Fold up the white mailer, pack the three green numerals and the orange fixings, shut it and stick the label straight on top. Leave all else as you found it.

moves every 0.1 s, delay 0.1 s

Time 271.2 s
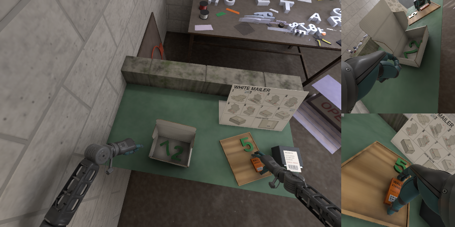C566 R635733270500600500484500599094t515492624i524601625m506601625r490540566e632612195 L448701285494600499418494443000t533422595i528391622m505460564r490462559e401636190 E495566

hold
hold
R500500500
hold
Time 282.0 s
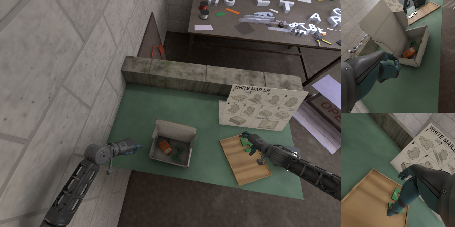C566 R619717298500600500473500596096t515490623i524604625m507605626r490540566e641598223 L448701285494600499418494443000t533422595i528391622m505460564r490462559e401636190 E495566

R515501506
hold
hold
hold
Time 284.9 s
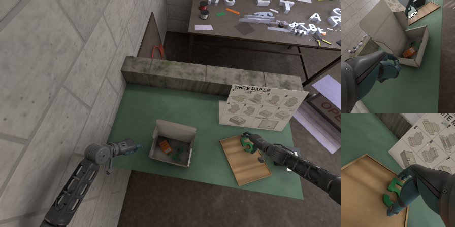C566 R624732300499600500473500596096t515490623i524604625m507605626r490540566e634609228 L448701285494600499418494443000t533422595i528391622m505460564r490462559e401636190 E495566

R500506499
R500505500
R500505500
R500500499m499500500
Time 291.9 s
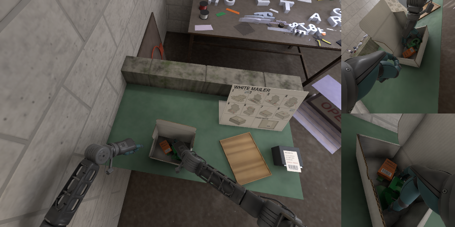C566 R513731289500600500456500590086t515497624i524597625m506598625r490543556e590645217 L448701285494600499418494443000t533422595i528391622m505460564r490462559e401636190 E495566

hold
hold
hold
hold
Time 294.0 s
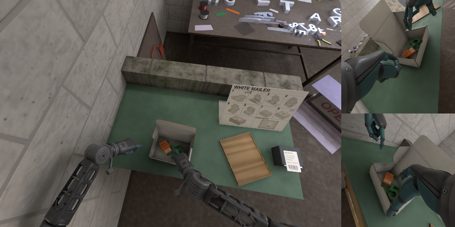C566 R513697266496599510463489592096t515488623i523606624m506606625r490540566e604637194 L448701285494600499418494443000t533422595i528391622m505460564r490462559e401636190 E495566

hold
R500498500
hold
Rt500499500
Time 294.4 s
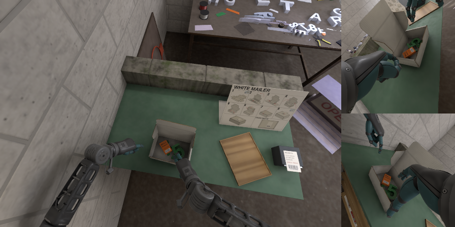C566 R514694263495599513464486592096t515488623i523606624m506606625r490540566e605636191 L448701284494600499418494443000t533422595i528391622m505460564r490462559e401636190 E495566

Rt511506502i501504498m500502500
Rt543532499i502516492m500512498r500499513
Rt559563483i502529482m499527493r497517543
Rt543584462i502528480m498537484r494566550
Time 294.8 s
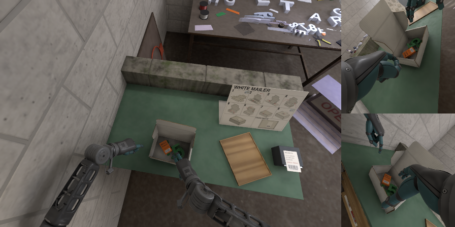C566 R514694263495599513464486592087t559519621i525623616m506620623r490540586e605636191 L448701285494600499418494443000t533422595i528391622m505460564r490462559e401636190 E495566

Rt498584454i502521481m498528484r493596520
Rt480555467i501510489m499518485r496583485
Ri500504495
Rt489506498m500505495r500512490
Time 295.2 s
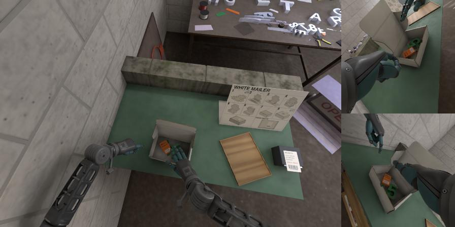C566 R514694263495599513464486592031t562601575i527643598m504650605r483638604e605636191 L448701285494600499418494443000t533422595i528391622m505460564r490462559e401636190 E495566

Rr500503496 L500500501
R492495500506502502500t498501500 L501503518501503498500
R482487501513503505500 L502507539502506495500
R476483501517504507500e481503479 L501509552502508493500
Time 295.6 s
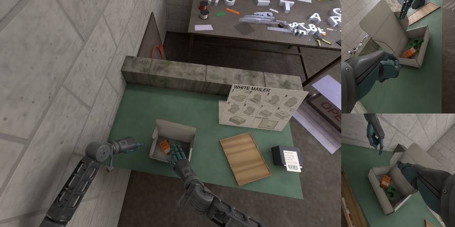C566 R510692264493597522467477591029t556604574i526643597m504653602r483644597e602636188 L448702292497600501416498447000t533422595i528391622m505460564r490462559e402638198 E495566

R476482503518504507500e480503482 L503511553502509493500
R477482505517504506500t501500500r500500501e479504487 L507515550502509493500
R478482510516504505500e479506494 L511519547503509493500
R482483522512503504500t499500500 L516524540503509492500
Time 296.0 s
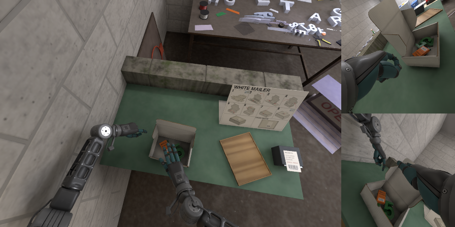C566 R501684267487588545475453585030t557604574i526643597m504653602r483645597e594638182 L451709313508600503410508458000t533422595i528391622m505460564r490462559e410639220 E495566

R485484535507503502500t497501500 L521528533501509493500
R489484546503503501500 L526528522498508495500
R491484551501503500500t499500500 L529525512494508497500
R493487551r500500499e481513532 L525520499492506499500
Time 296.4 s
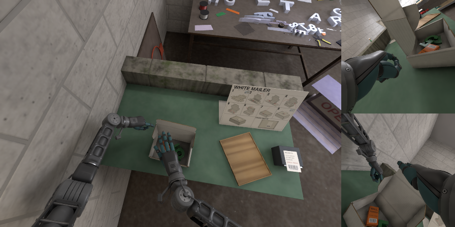C566 R496678282487585551479447582029t554605574i526643597m504653602r483644598e587642187 L460718323516599501407516468000t533422595i528391622m505460564r490462559e421637236 E495566

R495491548500502500500e484511533 L519514492493504500500
R497500539 L509509487495503501500
R499508529 L502505486
R501509518 L499502490499500500500
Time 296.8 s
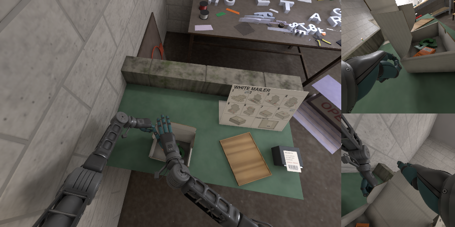C566 R494676300488585551481447583029t555604574i526643597m504653602r483644597e580647200 L467723319516598491405513473000t533422595i528391622m505460564r490462559e429634245 E495566

Rr500500501
R501501501
hold
hold
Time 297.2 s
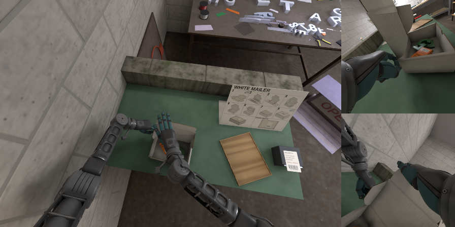C566 R494678303488585551481447583030t555604574i526643597m504653602r483645598e579647203 L467724318517598491405513472000t533422595i528391622m505460564r490462559e428636242 E495566

hold
R500501500r500500499
R500503500
R500505500
R500506500
R500506500
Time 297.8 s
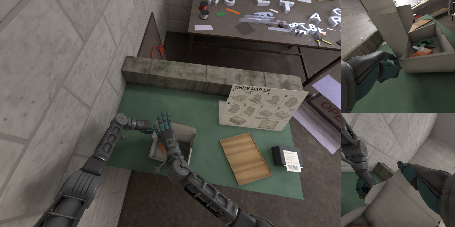C566 R494679303488585551481447583030t555604574i526643597m504653602r483644597e578647203 L467724318517598491405513472000t533422595i528391622m505460564r490462559e428636242 E495566

R500506500
R500506500r500500501
R500499500
hold
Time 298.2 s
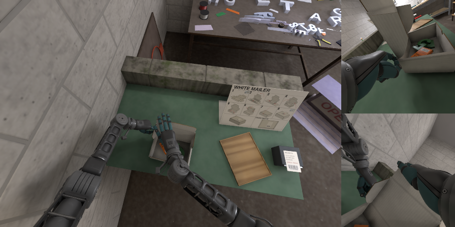C566 R494681303488585552481447583030t555604574i527645595m504653602r483645597e578647202 L466723318517598491405513472000t533422595i528391622m505460564r490462559e428636242 E495566

hold
hold
hold
Rr500500499
R499501498
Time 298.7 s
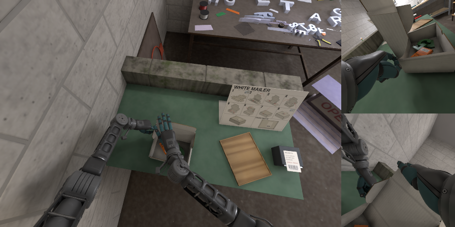C566 R494680303488585551481447583030t555604574i526644596m504653602r483644598e578647202 L467724318517598491405513472000t533422595i528391622m505460564r490462559e428636242 E495566

R497502491e504499500
R495503482501500500500i501499501e508499500
R495504479e507499497
R495506480e502499493
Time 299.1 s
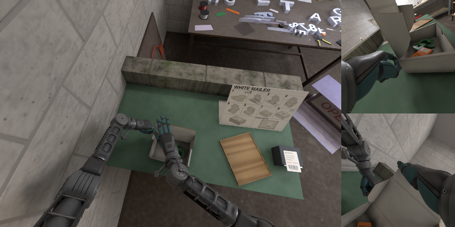C566 R493681297488584552481446582030t555604574i527644596m504653602r483644597e580647202 L467724318517598491405513472000t533422595i528391622m505460564r490462559e428636242 E495566

R496506483
R497507486i500498503
R497509489
R498511492i500496505
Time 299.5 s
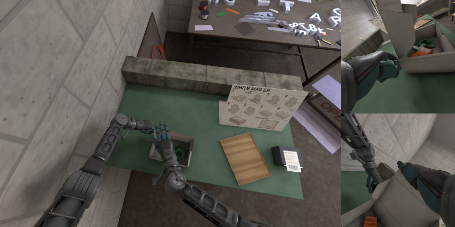C566 R491683292488584553481446582032t555604574i527647593m504654601r483645597e580646199 L467724318517598491405513472000t533422595i528391622m505460564r490462559e428636242 E495566

R499512495i500496505m500499502r500499501
R500513496i500495506m500498503r500499502
R501514497i500494508r500499502
R501515497i500493508m500494507r500499502
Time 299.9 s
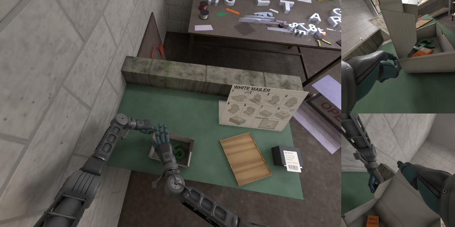C566 R490684290487582555482443580034t555604574i527648591m504658597r482647594e580646198 L467724318517598491405513472000t533422595i528391622m505460564r490462559e428636242 E495566

R501515498i499491511m500494507r500499502
Ri499490512m500493508r500498503
Rr500496505
Ri499489512m501494507r500495506
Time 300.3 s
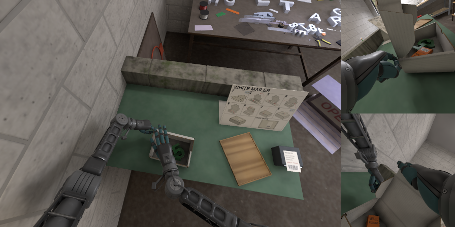C566 R490685290487582556482442580032t555604574i527647592m504655600r482648593e580646197 L467724318517598491405513472000t533422595i528391622m505460564r490462559e428636242 E495566

Ri499488513r500495507
Ri499488512m501495506r500496506
Ri499490510r500496505
Ri499492508m500501499r500498502
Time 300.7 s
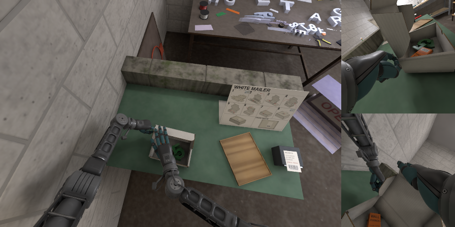C566 R490687289487583554481444581026t555604574i527640600m505649606r482643600e580646198 L466723318517598491405513472000t533422595i528391622m505460564r490462559e428636242 E495566

Ri499494506m499503496r500499501
Ri499495505m499504496r500501499
Ri498496504r500502497
R500511498502501500500r500502497
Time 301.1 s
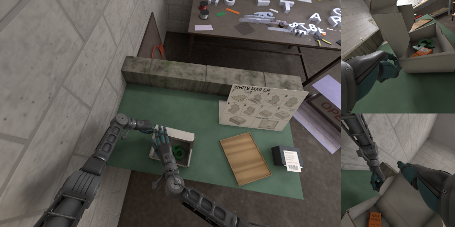C566 R490687289487583554481445581028t555604574i527640600m504653602r482643600e580646198 L466723318517598491405513472000t533422595i528391622m505460564r490462559e428636242 E495566

R498522494507501502500i498497503
R497527493510500502500
R498525498511500502500i498497503m500500499
R498522503510500503500i498498503
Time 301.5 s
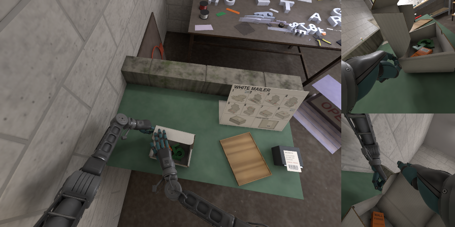C566 R489695288485575565483433573029t555604574i527641599m504653602r482645597e579647200 L466723318516598491405513472000t533422595i528391622m505460564r490462559e428636242 E495566

R499521504509500503500m500500499
R500505504 L503486503499501499500
R501484504i498497503 L507466508499502498500
R501469503i498497503 L509454509498502497500
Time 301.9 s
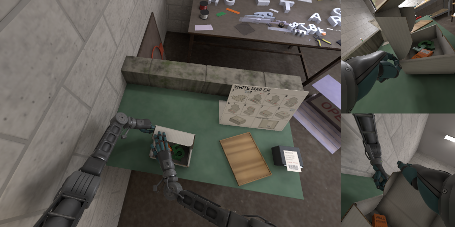C566 R488696289483568571484427567028t555604574i526641600m504653601r482645597e578647204 L468717319518598490405514473000t533422595i528391622m505460564r490462559e426636242 E495566

R501466502 L509454504497502496500
R500475500i499499501m500500501 L506458498498502496500
R500489500i501502498 L503464494
Ri502504496 L501477494499501499500
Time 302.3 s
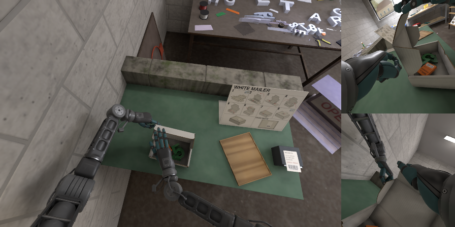C566 R488686289484569570484428567028t555604574i525640601m504654602r482645597e580647200 L470699319521597487405518475000t533422595i528391622m505460564r490462559e421636238 E495566

L501490497
Ri501502498
hold
Ri500501499
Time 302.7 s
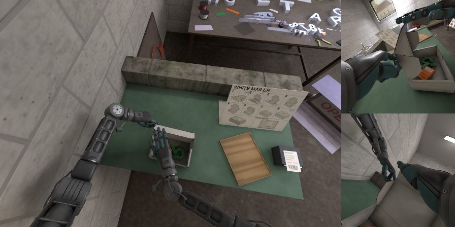C566 R488686290484569571484428567030t555604574i527644597m504653602r482645597e580647200 L471697318522597486405518476000t533422595i528391622m505460564r490462559e420636237 E495566

Ri500499500
L499500499
R500501498 L498500494500500499500
R499503496i500501499 L497500490
R498507491499500500500 L497501489501500499500
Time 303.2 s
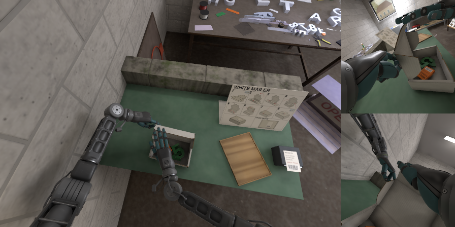C566 R488686289484569571485427567029t555604574i527643597m504653602r482645597e580647200 L470697317522597486405519475000t533422595i528391622m505460564r490462559e419637235 E495566

R498510490 L498500493
R499511493 L499500496i501499499
R500510497
R500509499
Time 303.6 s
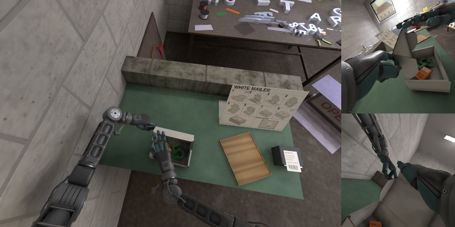C566 R488690286484569570485428567030t555604574i527644597m504654602r483646596e580647200 L470697314523597487405519476000t533422595i528390621m505460564r490462559e418638233 E495566

R499510498m500499500r499498503
R499511499501501500500
R499512500503501500500r499496504 L500500499
R499511501503500501500m500499502r499497503
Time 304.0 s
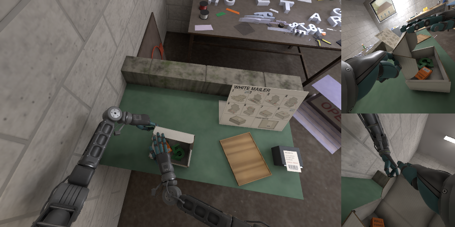C566 R487693285484567572485426566030t555604574i527644597m504654601r483648594e578647201 L469697314523596487405519475000t533422595i528390621m505460564r490462559e418638233 E495566

R499512501503500502500m500499502r499496505
R499514502505500502500 Li502500501
R499518503505500502500m500499501r499495506
R500523503504500501500
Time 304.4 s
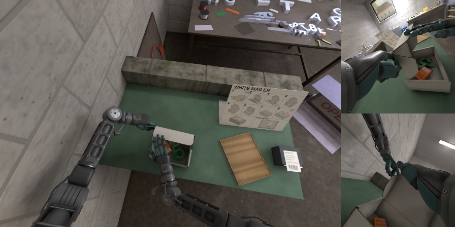C566 R486698285483561578486421559030t555604574i527644597m505653602r483647595e575648206 L469697314523596487405519475000t533422595i528388621m505460564r490462559e418638233 E495566

R500525504503500501500 Li502500500
R500524505r499495506
R501519506 Li502500500
R501511505r499495506
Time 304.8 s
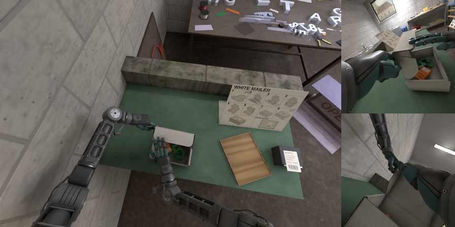C566 R486707286483556581487417555030t555604574i527644597m505653602r483646596e569649210 L469697314523596487405519475000t533422595i529388621m505460564r490462559e418638233 E495566

R501505503r498496505 Li502501500
Rr498496504
hold
Rr499496504 Li502502500
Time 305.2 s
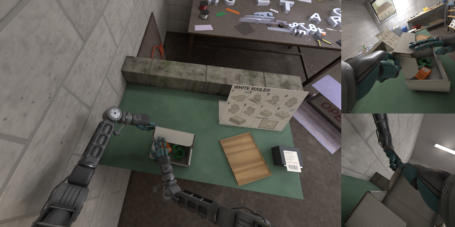C566 R486708287482557580487418555030t555604574i527644597m505653602r482644599e569649211 L469697314523596487405519475000t533422595i529388621m505460564r490462559e418638233 E495566

Li501503500
Li501504500
Rr499499500 Li501503501
Rr499500499 Li501504501
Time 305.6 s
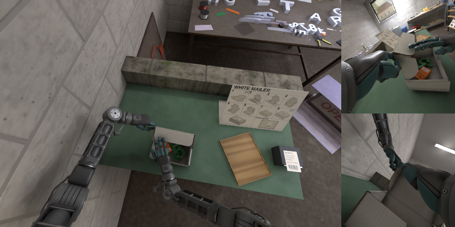C566 R486708287482557580487418555030t555604574i527644597m505653602r482641602e569649211 L470697314523596487405519475000t533422595i529390620m505460564r490462559e418638233 E495566

R500502497497499500500r499500498 L499500497501500500500
R500505484492497499500r499502496 L497502489502498500500i501504501
R500509471488496498500r499503495 L496504480503497500500
R499513464485497498500r499503494 L495506476504498500500
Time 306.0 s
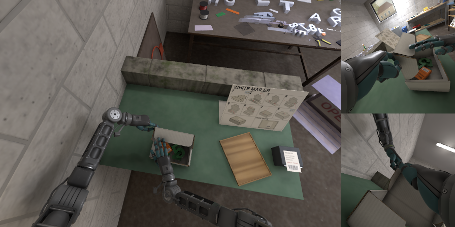C566 R486710283481562576485421560030t555604574i527644597m505653602r482642601e572648207 L469697312523597489406520474000t533422595i529392621m505460564r490462559e416640227 E495566

R498515466485499497500r499504493 L494508477504500499500i500503502
R498517469485500496500r498503494 L494510478504501499500
R499516474487500497500r498500498 L495510481503501500500
R499509485492500499500r499499500 L498507489502500500500i500502501
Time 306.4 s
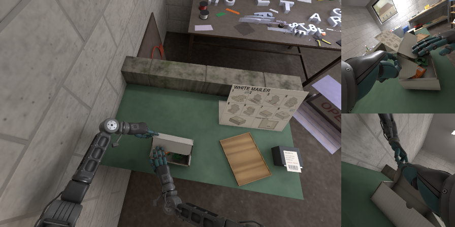C566 R486715270483575564480434572030t555604574i527644597m505655600r482648592e574648200 L467700304524597495406522474000t533422595i529391621m505460564r490462559e413641219 E495566

R500503497r499498501
Rm498498503r499499502
Rr499498503 Li501501501
R500503499498500499500m498497503r500498504 L500501498
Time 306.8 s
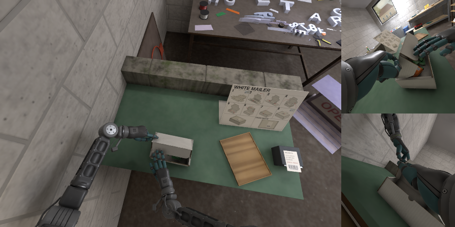C566 R485718266483579559480439576031t555604574i527644597m505655600r482648592e574647198 L467701301525597496406523474000t533422595i529390622m505460564r490462559e413641216 E495566

R501510493495500498500m498497503r500498504 L500505493
R502517487492500498500r500498504 L499509489i501500500
R502518487492501498500r500497504 L499511488
R501515492493501499500r499496505 L499510490i500501500
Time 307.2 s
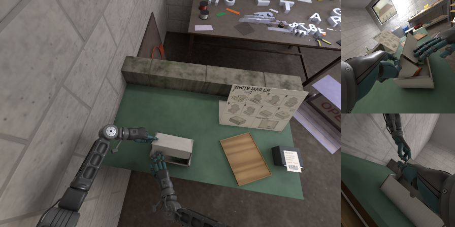C566 R486721263485582555478443579030t555604574i527644597m504654601r482648593e573647196 L466703299524597496406523474000t533422595i529391622m505460564r490462559e412642214 E495566

R500512496495500499500m499498502r499498502 L499509491i500500499
R500510497496500499500r498498503 L499508493
Rm500501499r498498503 Li501502500
R500502501m501502498
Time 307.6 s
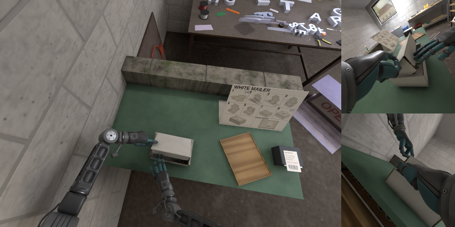C566 R486727260487586550477448583029t555604574i527644597m503651604r483647595e571647196 L466707295525597496406523474000t533422595i528389621m505460564r490462559e412642211 E495566

Rr498496505
Li502503501
R500502501 L500502498
R500508500499500501500 L500507495501499500500i501503501
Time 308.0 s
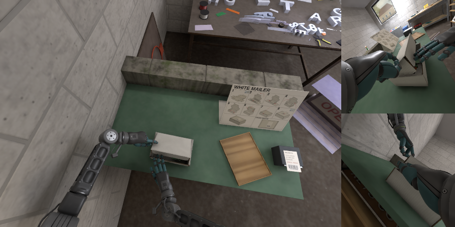C566 R486727260487586550477449583030t555604574i527644597m504653602r483646597e571647196 L466707295524597496406523474000t533422595i529390621m505460564r490462559e412642211 E495566

R500512498r498496503 L500512492
R500511498499500501500 L500512492
R499507498r497499500 L499511495i501503501
R499503498r497501499 L499512495
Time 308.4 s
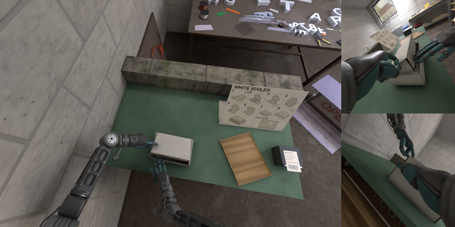C566 R486731258486586550477449583030t555604574i527644597m505653602r483641601e569647197 L466711293525597497406523473000t533422595i528391621m505460564r490462559e413643208 E495566

R499501496 L499513494i501504502
R500498491r498503497 L499513495i501504502
R502496485 L499514496
R505493478r498504496 L500514496
